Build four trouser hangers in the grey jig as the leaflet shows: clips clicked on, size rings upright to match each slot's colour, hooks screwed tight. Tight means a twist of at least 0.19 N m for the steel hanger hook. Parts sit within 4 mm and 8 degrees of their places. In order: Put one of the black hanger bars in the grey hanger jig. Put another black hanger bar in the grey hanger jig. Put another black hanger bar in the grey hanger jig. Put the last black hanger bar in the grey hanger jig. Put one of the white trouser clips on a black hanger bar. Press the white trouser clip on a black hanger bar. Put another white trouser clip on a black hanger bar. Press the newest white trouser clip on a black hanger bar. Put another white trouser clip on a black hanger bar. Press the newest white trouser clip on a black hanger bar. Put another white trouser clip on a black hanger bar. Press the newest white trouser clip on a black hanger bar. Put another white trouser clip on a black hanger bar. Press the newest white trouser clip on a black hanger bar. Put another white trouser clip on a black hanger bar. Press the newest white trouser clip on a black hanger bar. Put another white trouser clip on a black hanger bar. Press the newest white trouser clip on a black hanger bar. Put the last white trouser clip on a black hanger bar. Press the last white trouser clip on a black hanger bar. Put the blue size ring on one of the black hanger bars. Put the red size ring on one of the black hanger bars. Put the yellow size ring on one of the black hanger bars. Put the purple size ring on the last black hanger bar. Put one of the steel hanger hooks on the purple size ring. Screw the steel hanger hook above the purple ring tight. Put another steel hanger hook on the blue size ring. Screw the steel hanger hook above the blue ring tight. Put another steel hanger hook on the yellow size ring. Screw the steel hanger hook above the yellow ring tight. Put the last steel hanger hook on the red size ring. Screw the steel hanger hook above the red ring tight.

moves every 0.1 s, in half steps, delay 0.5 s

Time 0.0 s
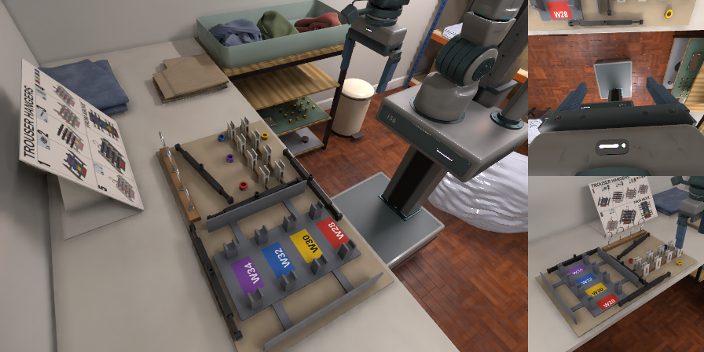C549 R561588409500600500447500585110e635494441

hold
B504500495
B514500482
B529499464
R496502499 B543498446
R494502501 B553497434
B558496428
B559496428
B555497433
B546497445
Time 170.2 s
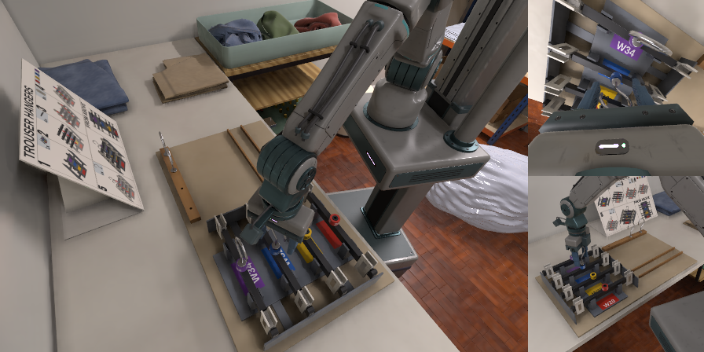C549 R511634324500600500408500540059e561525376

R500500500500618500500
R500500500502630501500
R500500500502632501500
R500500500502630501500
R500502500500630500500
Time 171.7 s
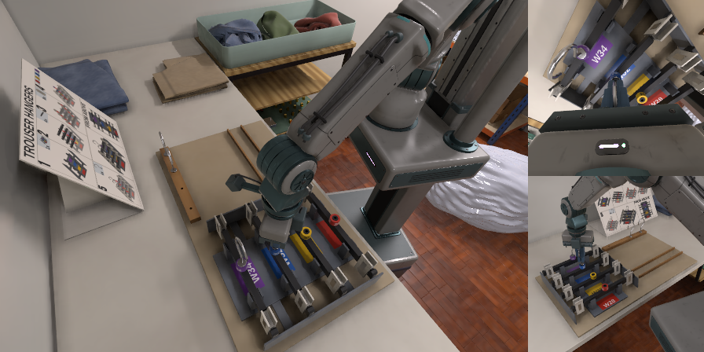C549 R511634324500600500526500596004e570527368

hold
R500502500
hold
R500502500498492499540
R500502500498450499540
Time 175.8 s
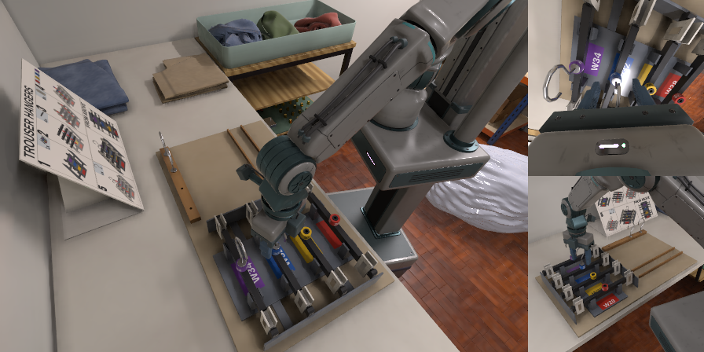C549 R511635324500600500551500586059e572528366

R500498500500372500500
R500500500498370499500
R500500500498370499460
R499500502500372500460
R499500502500388500460e479500521
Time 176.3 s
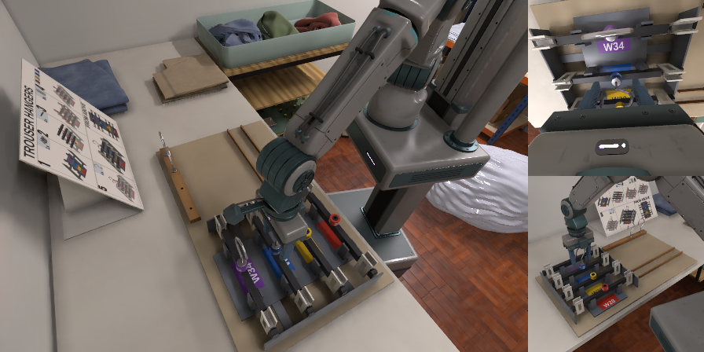C549 R511635324500600500444500583059e564526373

R502500501500470500482
R500500500500562500500
R501500498500618500500
R500500500500630500500
R500500500500630500500
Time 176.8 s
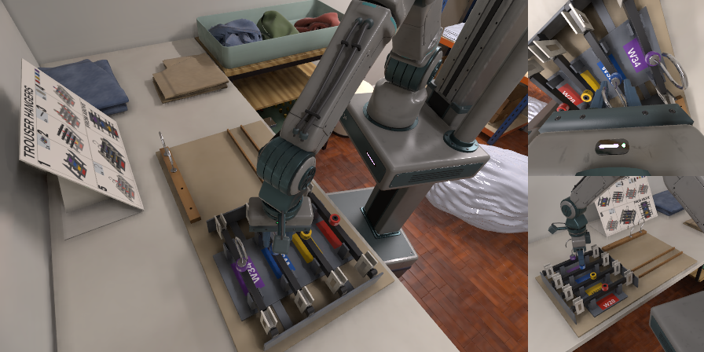C549 R511635323500600500400500496029e555525380

R500502500500630500500
R500502500500630500500
R500502500500630500500e536508467
R500502500500630500500
R500502500500630500500
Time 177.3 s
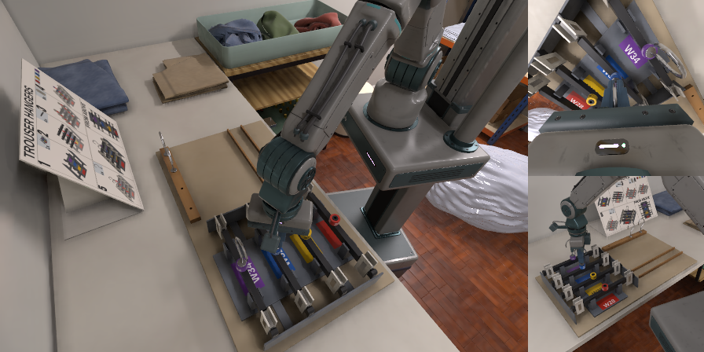C549 R511635324500600500403500526004e559525377

R500502500500630500500
R500502500500630500500
R500502500500630500500
R500502500500612500540
R500502500500530500540
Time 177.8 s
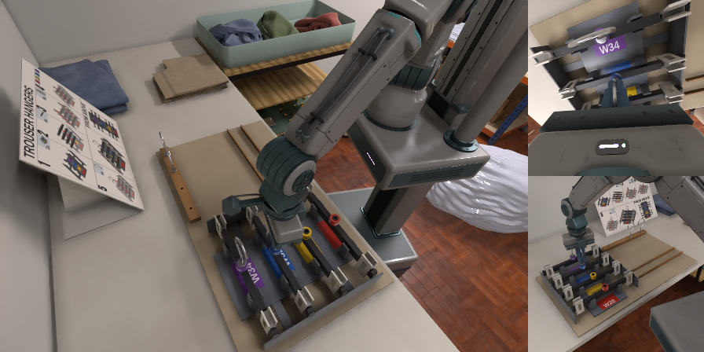C549 R511635324500600500471500596004e567526370

R500502500500438500540e489494511
R498498503500382500519
R499498502498370499500
R500498500498370499500
R500500500500370500500
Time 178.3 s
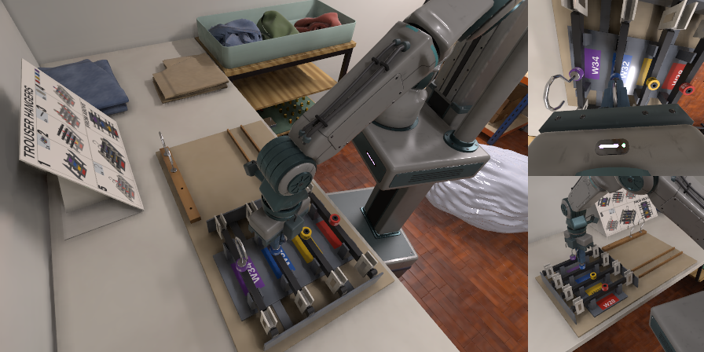C549 R511635324500600500574500568004e574530364

R500500500500370500500e473490525
R500500500500370500500
R499498502498370499500
R500500500498370499500
R500500500500372500500
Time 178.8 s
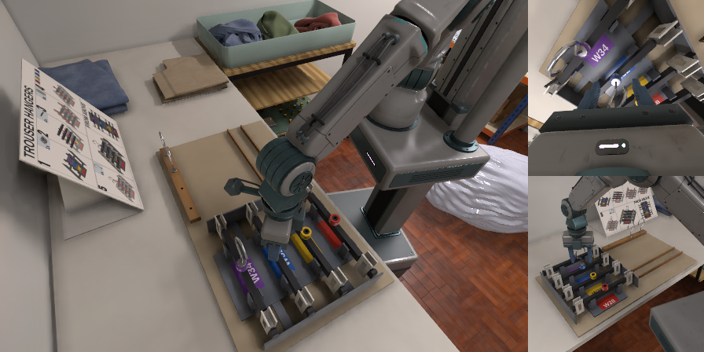C549 R511635324501600500508500600059e568527369

R500500500500372500460
R502498501500372500460
R499500502498378499460e475500523
R500500500500420500471
R500500500500466500500
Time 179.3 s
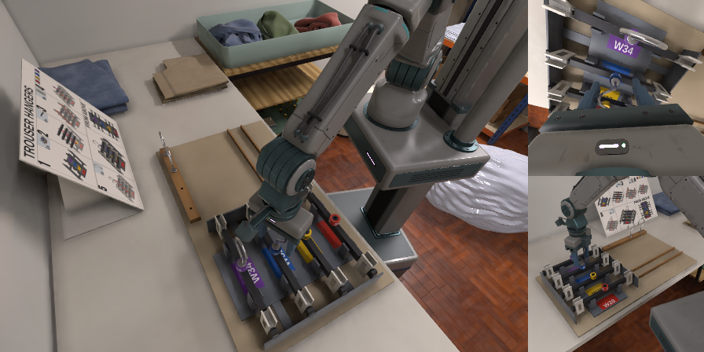C549 R511635324500600500419500559059e560525376

hold
hold
hold
hold
R500500500500550500500
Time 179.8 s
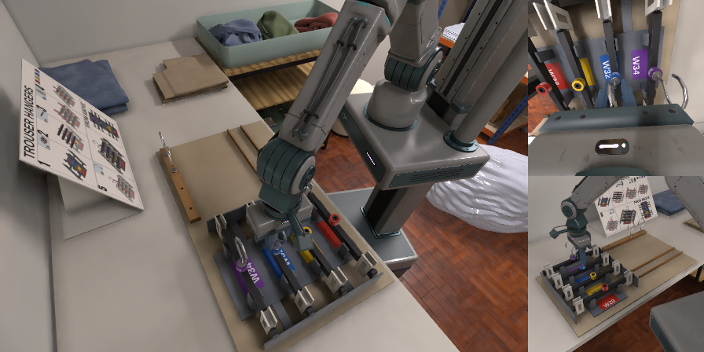C549 R511635324500600500411500454008e554525381

R500500500500600500500
R500500500500628500500
R500500500502630501500
R500500500502630501500
R500500500500630503500
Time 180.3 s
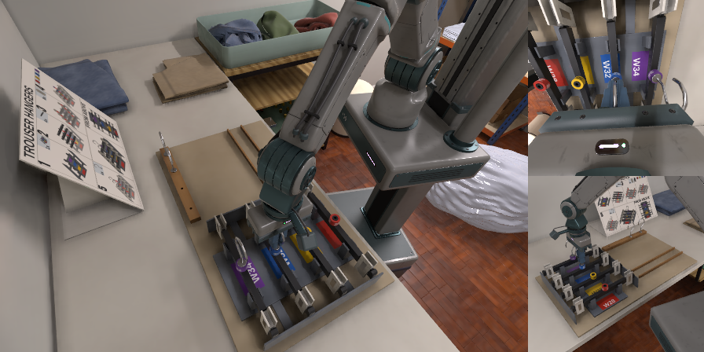C549 R511635324500600500412500453004e553525381

R500500500500630503500
R500500500502630501500
R497502500500630500500e534512468
R499502502500630500500
R500500500502628501500
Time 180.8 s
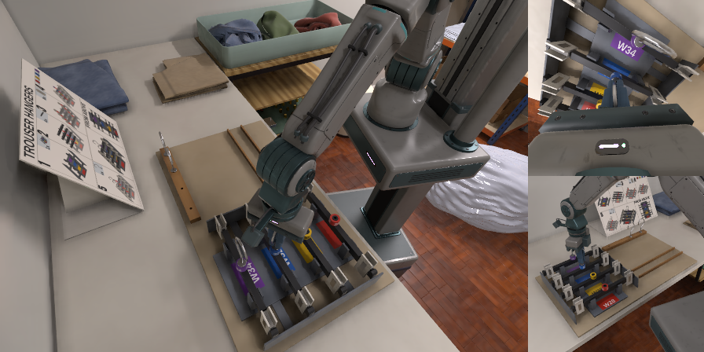C549 R511635324500600501412500547004e560525376

R500502500502628501500
R500502500502630501500
R500502500502622501500
R500500500502580501500
R500500500500534500500
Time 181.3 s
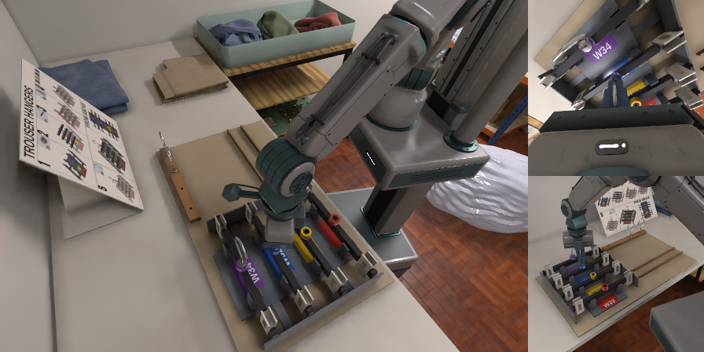C549 R511635324501600500516500599004e568527368

R500500500500508500500
hold
hold
R500500500500502500522
hold
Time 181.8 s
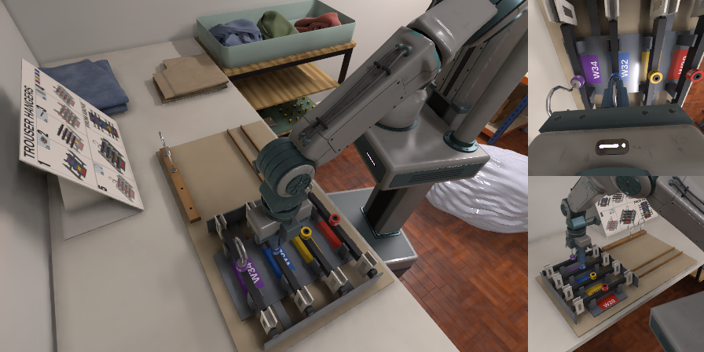C549 R511635324500600500587499549004e575531363

hold
hold
R496498509
R489492521
R476484545500496500500
R461474568500490500500e483476529
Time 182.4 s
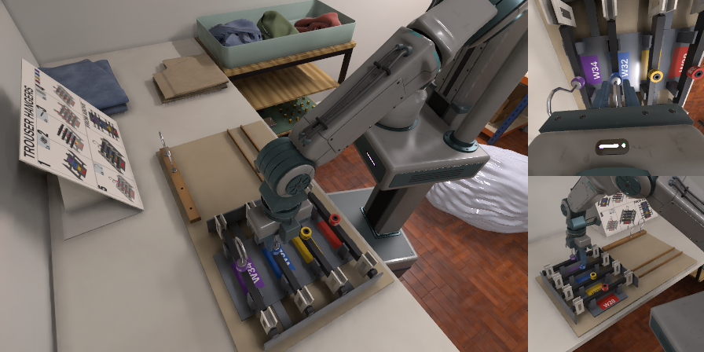C549 R511635323501600500588500548026e575531362

R445474581500466500500e468474538
R435482581500430500500e448480545
R427492575500402500500e433486552
R422498572500392500500e430494552
R422498569500390500500e430500552
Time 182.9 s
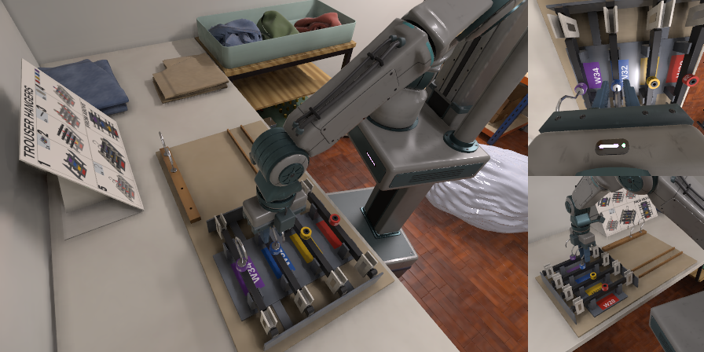C549 R509634327501600500587499549026e574529364

R421500568500390500500e431504553
R421500568498390499500e432508556
R422500569498390499500
R422500569500388500500
R423498567500388500500
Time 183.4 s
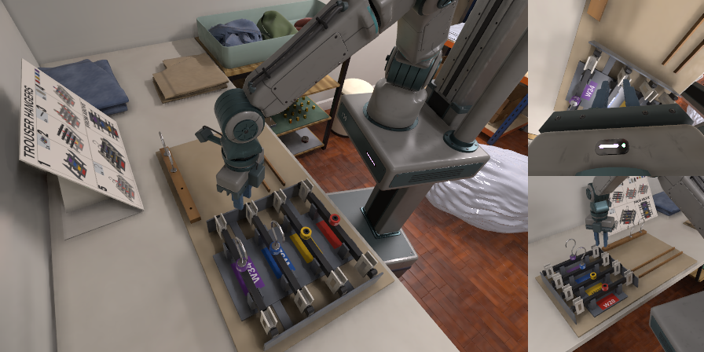C549 R490630348500600500535500594026e561525376

R423500567500390500500
R422500569499390502500
R422500569499390502500
R422500569500390500500
R425502566500394500500
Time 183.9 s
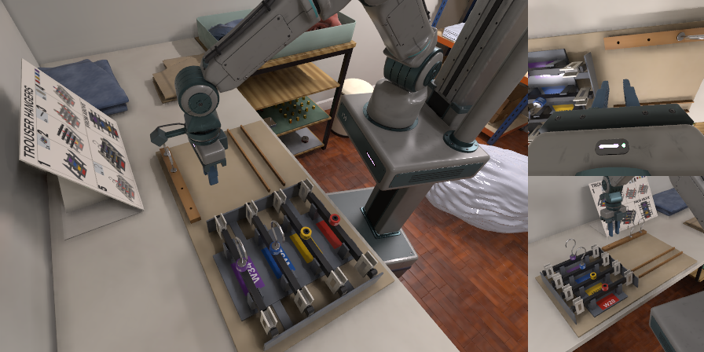C549 R470630365500600501443500582026e544527389

R430502562500400500500
R443504552499420502500
R459506534499448502500
R478506519500472500500
R491502506
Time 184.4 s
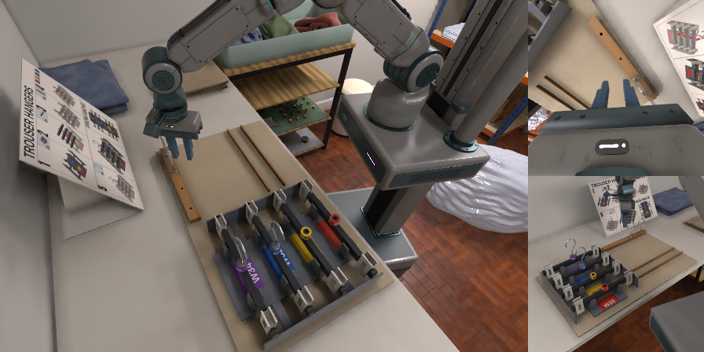C549 R451630382500600500400500502026e528534405

R498500503
hold
hold
hold
R500512500
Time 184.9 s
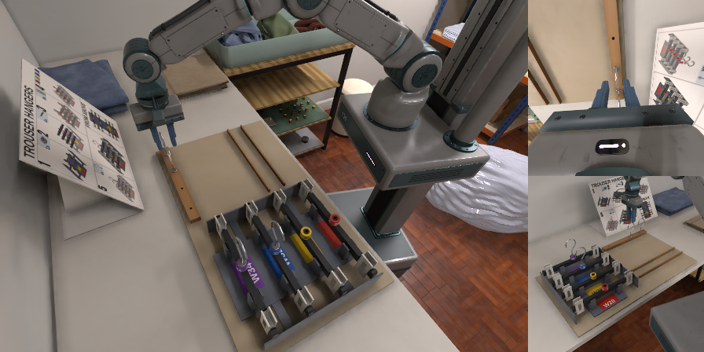C549 R440632391500600500412500452026e519543415

R498528499
R498552499e490524490
R498568499
R501576498
R500570500
R500550500
R500532500
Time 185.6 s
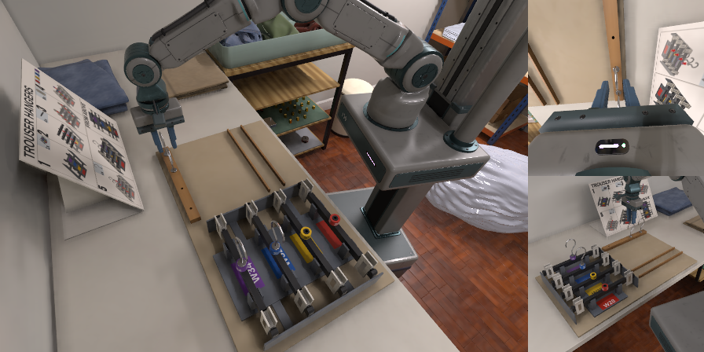C549 R439634391500600500412500452026e519545415

R500512500
hold
hold
R500500500500500500474
hold
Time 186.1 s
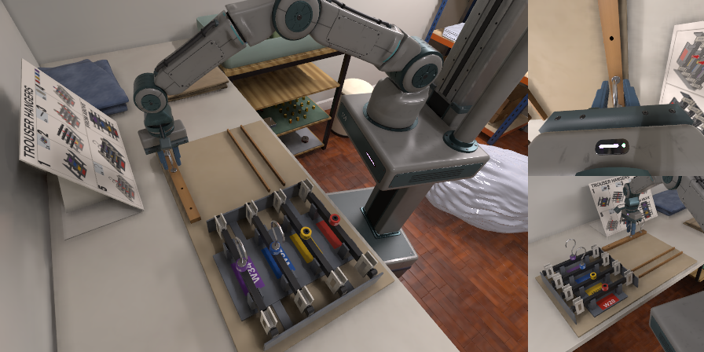C549 R439650391500600500412500452026e515553413

hold
hold
hold
hold
R500484500
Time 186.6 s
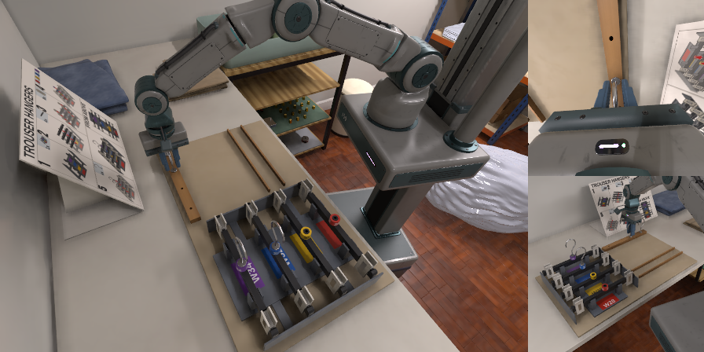C549 R439652391500600500412500452020e515553413

R500464500
R500430500
R507406498
R533398480
R566412457
R594442436
R609470427
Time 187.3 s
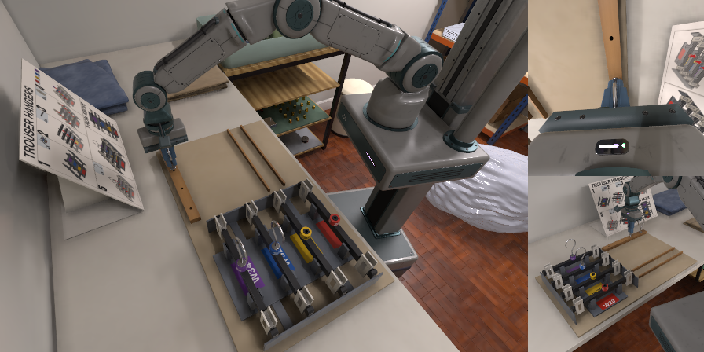C549 R439648391500600500412500452004e516552413

R614490424
R615498422
R618500422e564452463
R617500423e564456463
R617498423
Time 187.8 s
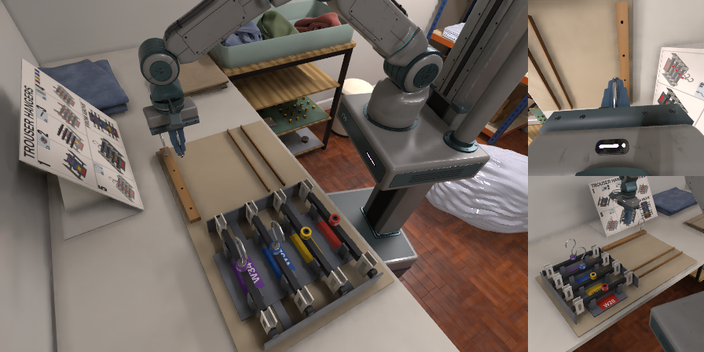C549 R453628382499600500412499452004e526534412

R617500423
R617500423498498499500
R617500423
R615500422
R614500424
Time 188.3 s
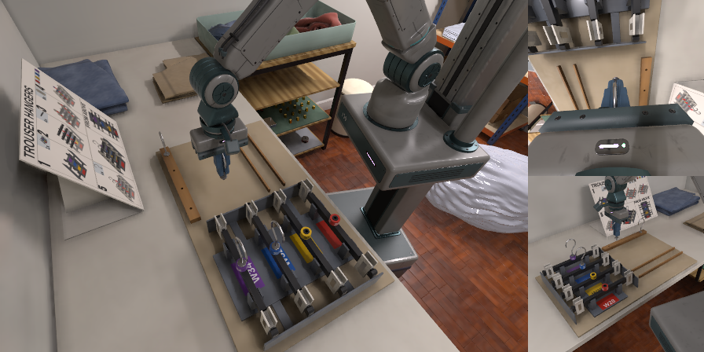C549 R483627363499600500412499453004e543520403

R608504429
R596508437
R562518459
R530524480
R505518496
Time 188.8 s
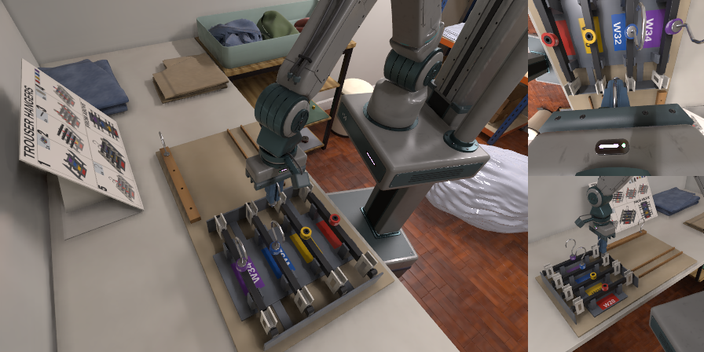C549 R512627344500600499412499452004e557513396

hold
R500500500
hold
hold
R499502502
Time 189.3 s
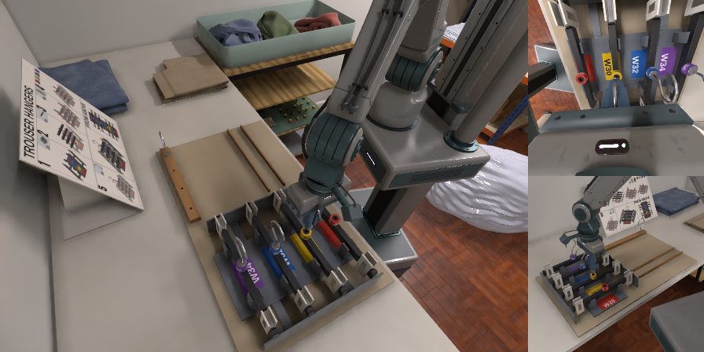C549 R529630334500600500412500452004e564513390

R499508502
R499512502
R500512500
R500510500
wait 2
R500500500
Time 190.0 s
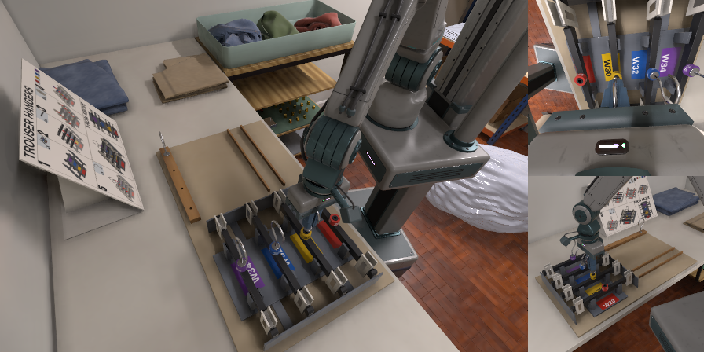C549 R529632333500600499412500452004e564513389

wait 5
R500500500498550499500
R500500500498600499500
R500500500501628498500
R500500500501630498500
R500500500500630500500
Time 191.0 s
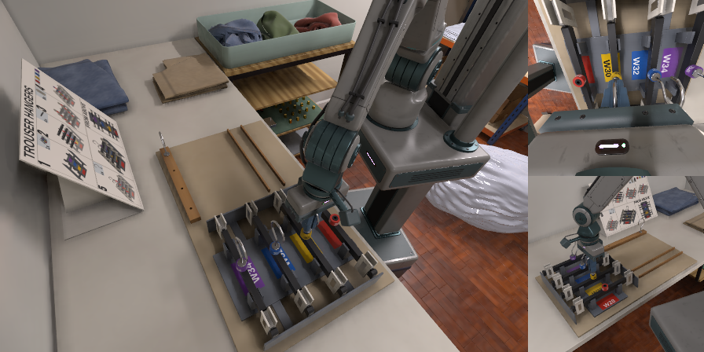C549 R529634333500600500412500452004e563514388

R502500501500630500500
R502500501500628500500
R500500500501628498500e536508470
R500500500501630498500
R500500500501630498500
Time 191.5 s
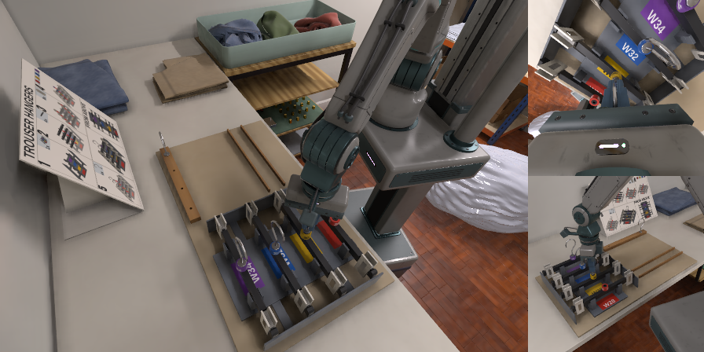C549 R529634333500600500407500537004e568514384

R500500500500630500500
R502502501500628500500
R502502501501628498500
R502502501501614498540
R500500500500532500540e513506490
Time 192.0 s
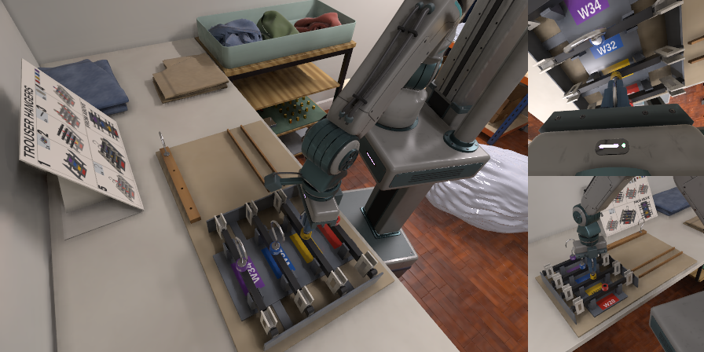C549 R529634333500600500493500600004e577516377

R500500500500438500540
R499500502500382500522
R499500502498370499500
R500500500497370500500
R500498500497370500500
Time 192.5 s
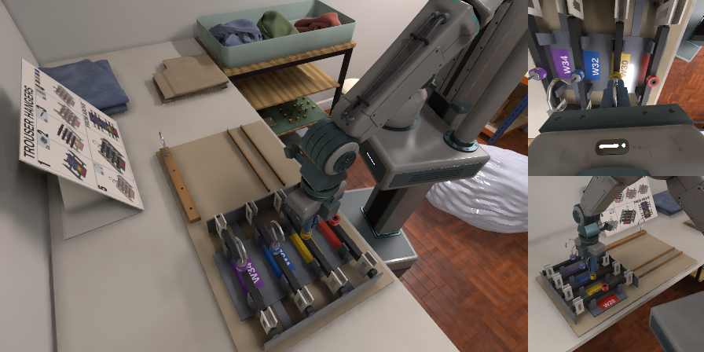C549 R529634334501600500582500557021e585519371

R500500500500370500500
R500500500500370500500
R500500500500370500500e473494522
R499498502499372502500
R500498500499372502500
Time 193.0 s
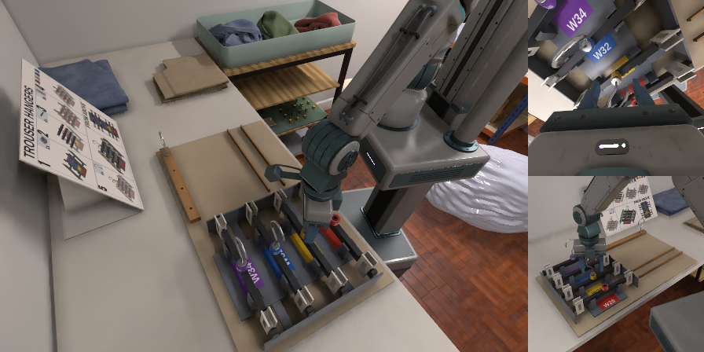C549 R529634333500600499508500600059e578516376

R500500500500372500460
R500500500500370500460
R500500500500386500460
R500500500500470500482
R500500500500564500500
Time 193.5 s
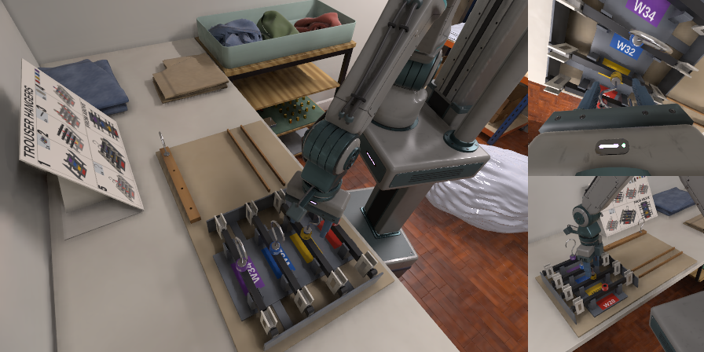C549 R529634333500600499409500540059e570515382

R501500498500618500500
R500500500500630500500e536502472
R500500500501630498500
R500500500500630500500
R502502501500630500500
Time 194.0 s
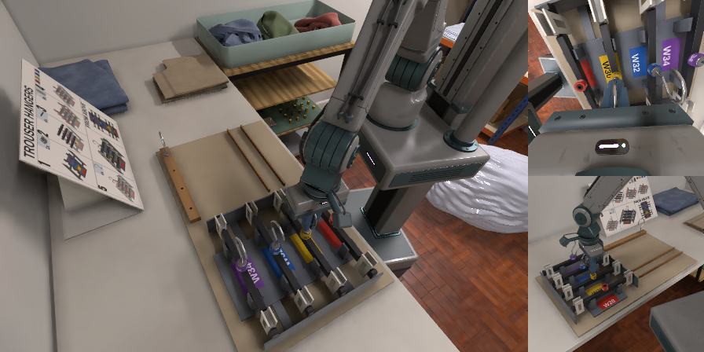C549 R529634333500600500404500472004e563514387

R500502503500630500500
R502502501501630498500e536508470
R500502500501630498500
R500502500500630500500
R500502500500630500500
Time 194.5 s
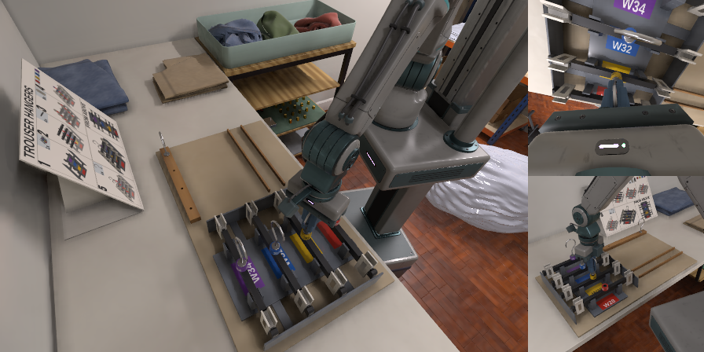C549 R529634333500600500432500574004e571515381

R502502501500628500500
R502502501501612498540
R502502501500530500540
R500500500498438499535e486494512
R499498502498382499500
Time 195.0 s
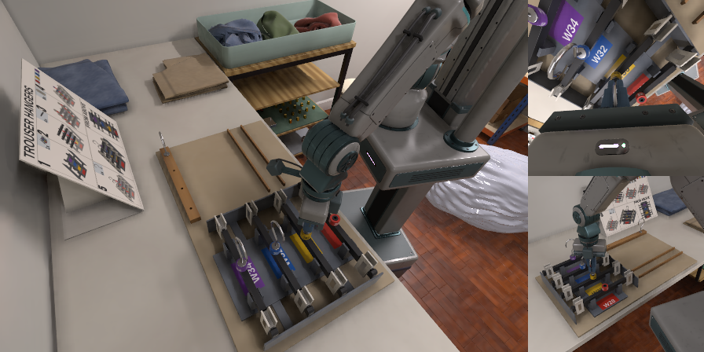C549 R529634333500600500538500593004e580517374

R497498500500370500500
R498500499499370502500
R500500500497370500500
R502500501498370499500
R500498500500370500500
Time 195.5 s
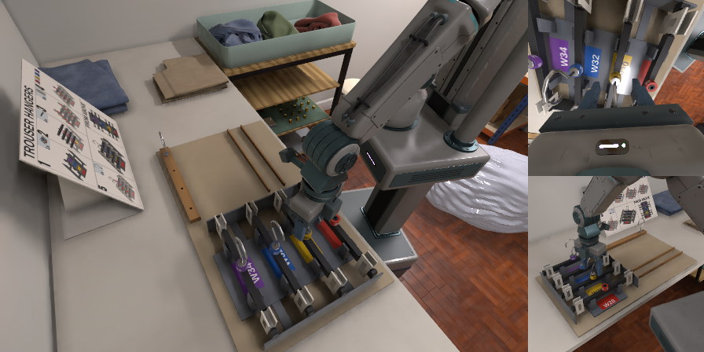C549 R529634333501600500560500580059e584518372

R500498500500372500500
R500500500499372502500
R499500502500370500500e470498523
R500500500500370500460
R500500500500372500460
